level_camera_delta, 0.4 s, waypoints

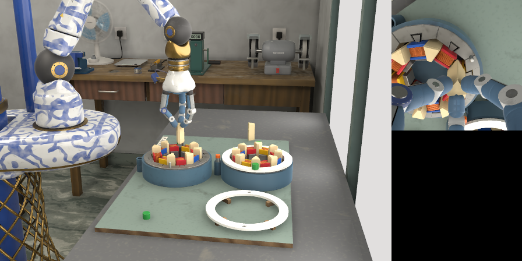R -49 386 1261, 0 100 0, 94 0 35, 11, tips 0 -14 146, 12 7 147, -11 6 146. Base. Camera 528, 0 31 95, 100 1 0

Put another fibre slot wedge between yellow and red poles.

R502504499501500500489t500507497i492494495m508495496 B500500500
